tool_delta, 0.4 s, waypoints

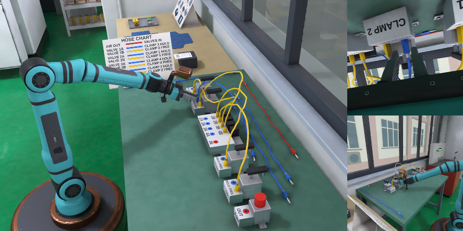R 41 924 1548, 90 44 2, -2 0 100, 23. Base. Camera 1001, -4 55 83, 100 7 0

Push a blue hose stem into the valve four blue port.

R457449439509514493500 B500499500
